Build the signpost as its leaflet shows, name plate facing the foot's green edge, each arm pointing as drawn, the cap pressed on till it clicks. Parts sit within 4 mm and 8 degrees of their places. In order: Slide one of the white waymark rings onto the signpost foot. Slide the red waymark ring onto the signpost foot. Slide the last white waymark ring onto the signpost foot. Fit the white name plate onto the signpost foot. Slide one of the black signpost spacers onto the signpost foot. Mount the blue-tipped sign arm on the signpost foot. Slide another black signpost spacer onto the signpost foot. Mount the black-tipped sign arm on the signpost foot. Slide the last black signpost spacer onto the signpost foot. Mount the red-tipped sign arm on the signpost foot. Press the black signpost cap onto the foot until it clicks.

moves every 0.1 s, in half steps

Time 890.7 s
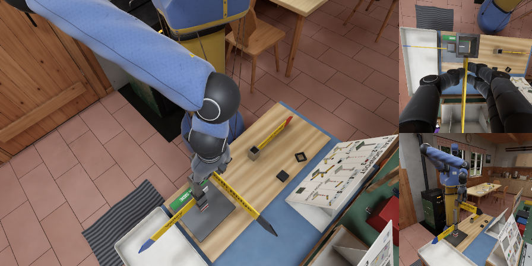C558 R489672328498599515574491567000t500490676i515510678m485510678e407551384

hold
hold
R481504487496502497500
R466512473
R460518470496502497500
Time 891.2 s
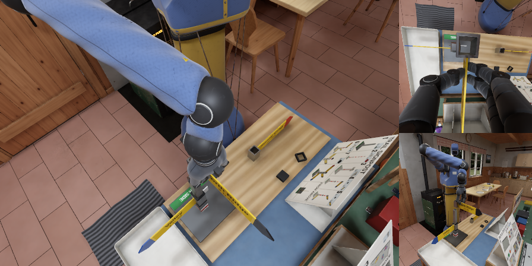C558 R486673325499599514574491566000t500490676i515510678m485510678e405553384

R467520475496502497500
R480522486
R494526497e525522488
R497534504497500499500e527524487
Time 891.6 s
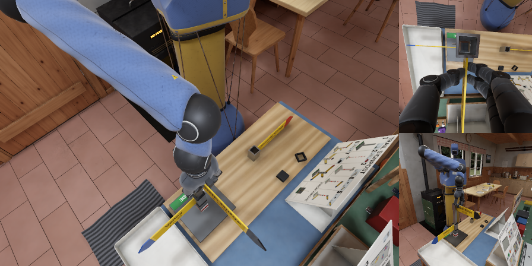C558 R482679320500599513575491566000t500490676i515510678m485510678e403556383

R496546505
R497566502
R496582500
R497592502
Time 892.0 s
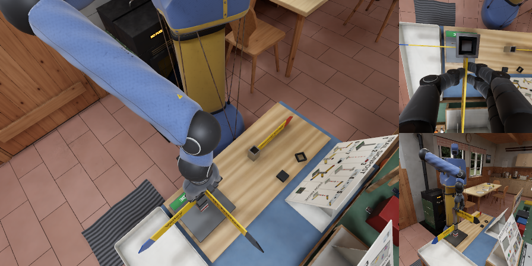C558 R482694321500599513575492566000t500490676i515509678m485510678e404564380

R497590502
R497586504e523584480
R497580504
R497564502
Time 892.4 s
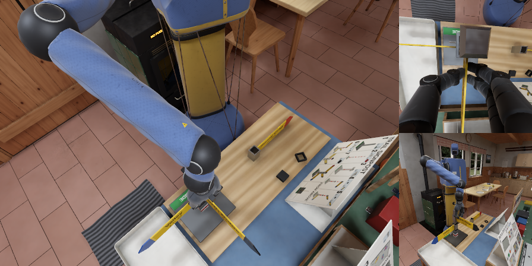C558 R482714321500599513575492566000t500490676i515510678m485510678e405579377

R497542502t500519491i500484493m500483492
R497518504t500507497i500494498m500494497
R497504504t500499500i500501500m500501500
Rt500498500i500502500m500502500
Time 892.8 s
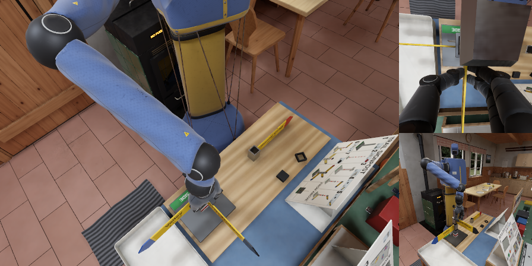C558 R482720321500599512575492566000t500488676i515510678m485511678e406583377

Rt500497500i500503500m500503500
Rt500497500i500504500m500504500
Rt500494500i500506500m500507500
hold
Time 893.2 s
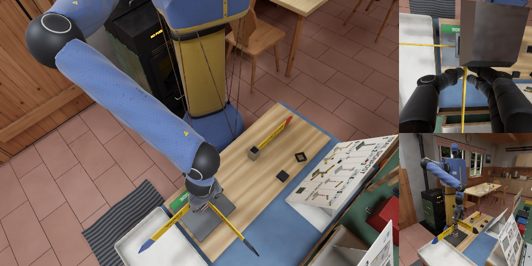C558 R482720321500599512575492566008t500484677i515514678m485515678e406583377

Ri500504500
hold
hold
hold
R503468496t500498500i500502500m500502500
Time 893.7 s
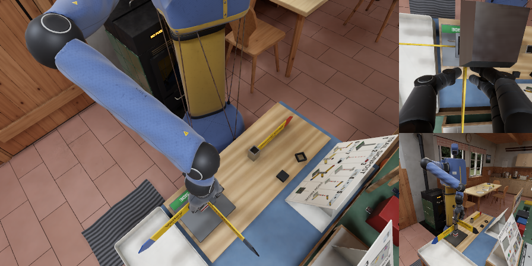C558 R482720321500599512575492566016t500480677i515518678m485519678e406583377

R511438491t500497500i500503500
R520444498m500502500
R527470512499502498500t500498500i500502500m500502500
R541492528499504498500
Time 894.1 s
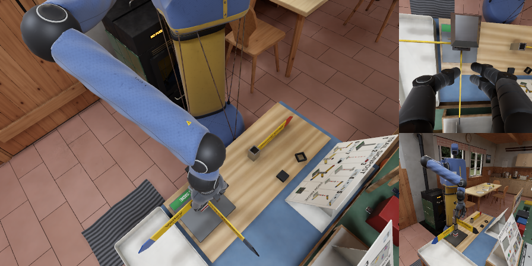C558 R486709321501599511575492565021t500477677i515521678m485521678e406578377

R554502538496506497500t500498500i500502500m500502500e539514492
R571512552494508494500e535520492
R581516558493510492500t500498500i500503500m500502500e532530491
R583522561492512493500m500502500e538536490
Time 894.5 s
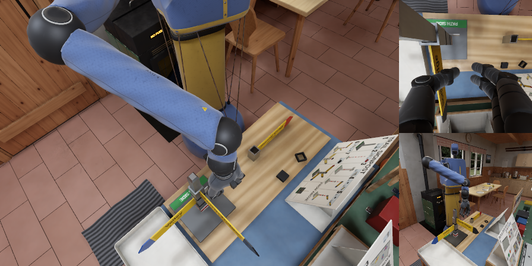C558 R500711329504600508578492562024t500476677i515522678m485522678e410580376

R585526560491514492500t500497500i500503500m500503500e538540490
R584534558490514490500e541542491
R583538557490514490500t500497500i500503500m500503500
R583542557488516491500
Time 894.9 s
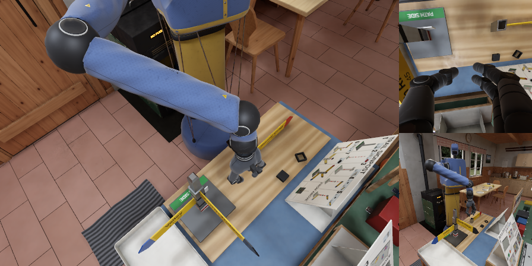C558 R522719343511599499585491552031t500473677i515526678m485526678e416587375

R582544555487518489500t500497500i500503500m500503500
R580548556485518490500m500503500e556552494
R576550553485518490500t500496500i500503500m500504500e567554497
R579552554483518491500i500503500e572558498
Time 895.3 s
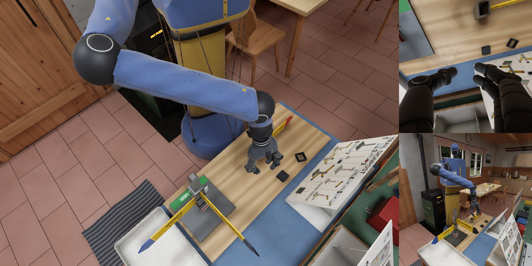C558 R541729355516598487591490541037t500470677i515529678m485529678e428597374

R578554553483518491500t500497500i500504500m500503500e584564503
R580552552483518491500t500498500e591558506
R576560553483518494500t500497500i500504500m500504500e598568511
R578554553483520494500t500497500e607566518
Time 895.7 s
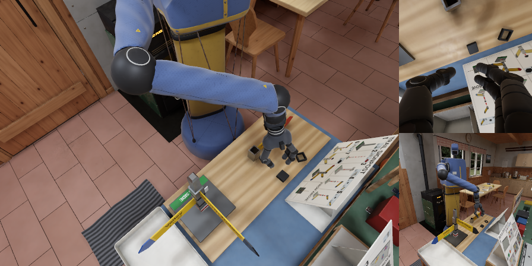C558 R556740364518595475595490530043t500467677i515532678m485532678e446609375

R578556553483520494500t500496500i500503500m500504500e611570525
R578556553481518495500i500502500e617570533
R578556553481518495500t500497500i500503500m500503500e622568541
R580554552481520495500i500503500
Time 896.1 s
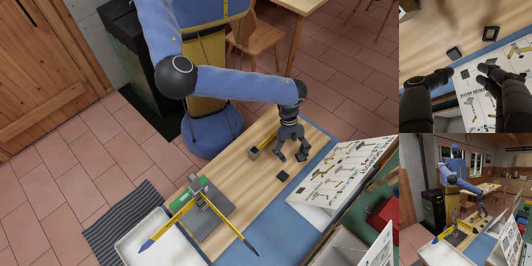C558 R577754377517590459598488516051t500462677i515536678m485536679e470622381

R577556551480520497500t500497500i500504500m500503500
R570560548483518498500
R560562542486514499500e605572572
R538560527488510500500e577558560
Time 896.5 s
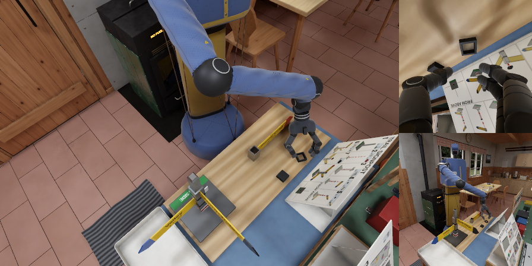C558 R593768386512584447599488504057t500460677i515539678m485539679e494638395

R517550513e544546542
R503530505497502499500
hold
R496500500
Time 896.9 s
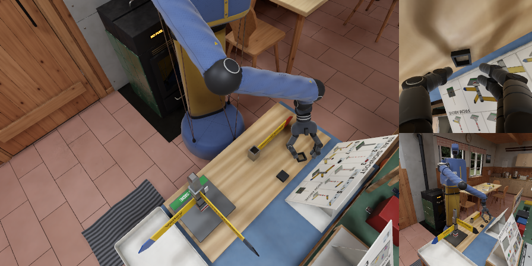C558 R596775388511582444599488501057t500460677i515539678m485539679e499644399

hold
hold
hold
hold
R497496499
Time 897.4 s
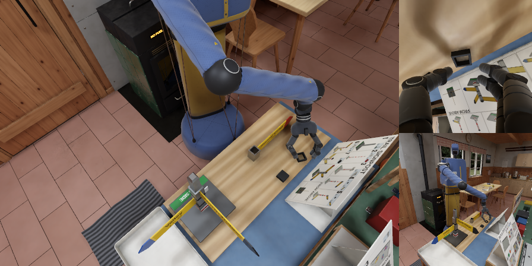C558 R596775388511582444599488502057t500460677i515539678m485539679e499644399

hold
hold
hold
R492512502t500501500i500499500m500499500
R490526503t500503500i500497500m500497500
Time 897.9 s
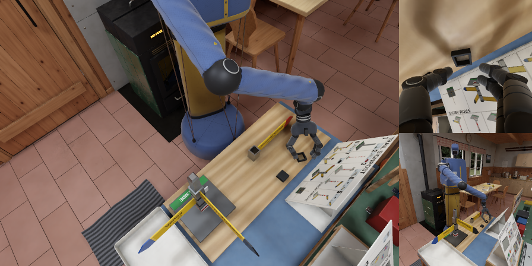C558 R595776388511582444599488501057t500460677i515539678m485539679e498644399

R492528502t500503499m500497499
R496520500t500502500
R497510502m500499500
R497502502i500499500
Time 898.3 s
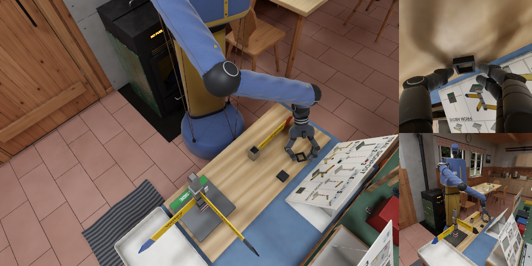C558 R595781387511582444599488501051t500463676i515537678m485536678e498647401

hold
Rt500504500i500496500m500496500
Rt500512500i500488500m500488500
Ri500488500m500488500
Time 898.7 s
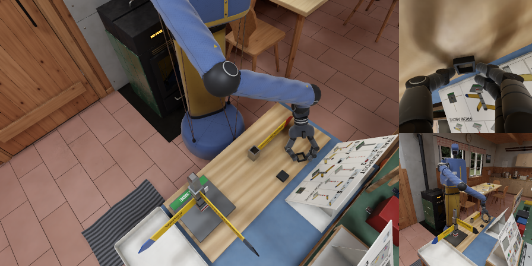C558 R595781388511582444599488502044t500466677i515533678m485532678e498647401

Rt500512500i500488500m500488500
Rt500501499i500497499m500500499
Rt500504497i500494497m500500498
Rt500508496i500492496m500499498
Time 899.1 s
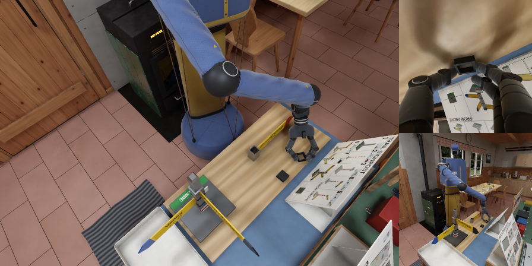C558 R595781388511582445599488502034t500471676i515531678m485524677e498647400

Rt500508497
Rt500508498i500489498m500496500
Rt500505499i500491498m500500501
Rt500502500i500493499m500503501
R498494501t500503500i500492499m500502501
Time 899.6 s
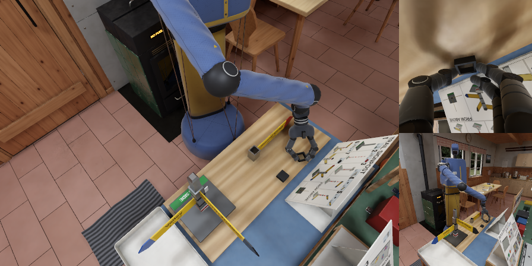C558 R595781388511582444599488501033t500472676i515531678m485522677e498647400

R497464502t500502500i500493499m500502500e508482498
R493436499t500503499e501464486
R484436495500498500500t500504499
R473454492500494500500t500505498i500493498m500499499
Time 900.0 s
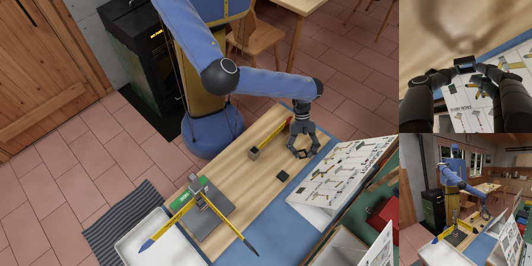C558 R594772387512582445599487502034t500471677i515531678m485524677e496640396

R461462483498492501500t500506498i500492498
R448464477498490501500t500507498m500498500e454464467
R433456471500488500500t500508498i500490498m500498500e434450457
R419446466502486499500t500507498i500491498m500499500e414438450
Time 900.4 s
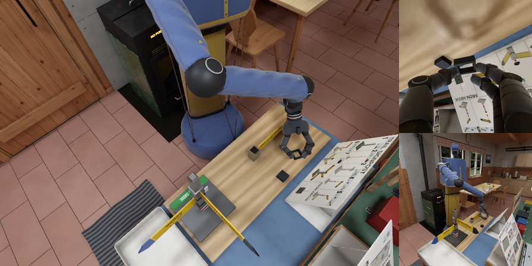C558 R582762382516582445599488510033t500472676i515531678m485523677e483631388

R412440462501486502500t500507498i500490498m500499500e405436450
R414436461501486502500t500508498i500489497m500498499e406436459
R418434464500488500500e404436465
R419432463500490500500t500509498i500488497e402434468
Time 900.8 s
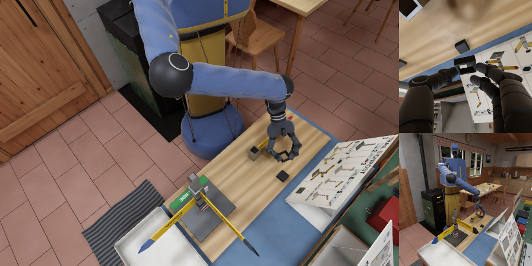C558 R564748374522582447597488521031t500472676i515531679m485521676e461615378

R419432463502490499500m500499500e400434478
R419430463502490499500e396434483
R420430465501490502500e400440490
R422426464501492502500e400442494
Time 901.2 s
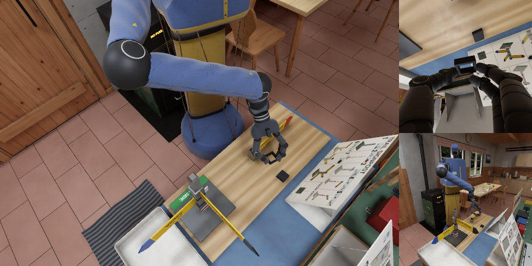C558 R547733365526582449595488528031t500472676i515531679m485520676e438599374

R424428463500492500500t500507498i500489497m500501500e397446501
R425430464500492500500i500488497m500500501e397448508
R422430464502492499500t500508498m500499500e392450513
R422428464502492499500m500499500e395452518
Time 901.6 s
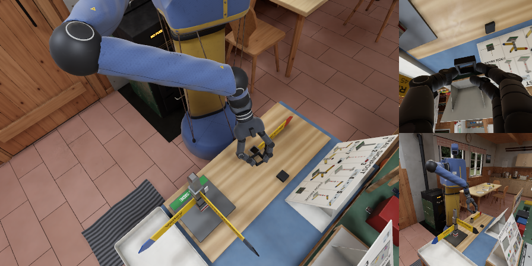C558 R533719358528582450593488533031t500472676i515531679m485521676e413586375

R420428465500492500500e392458524
R422428464500492500500e397462528
R422430464500492500500e401466533
R422432464500492500500t500507498i500489497m500501500e402472537
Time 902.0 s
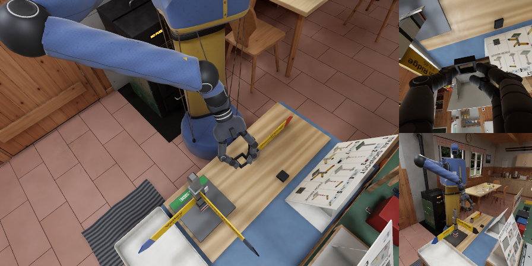C558 R513701349532582452591488540031t500472676i515531679m485520676e388575382

R419436463501492502500i500488497e405476540
R416438460501492502500t500508498m500499500e412478543
R414444461500492500500m500499500e409488547
R411448461500492500500t500507498i500489497m500501500e416494547
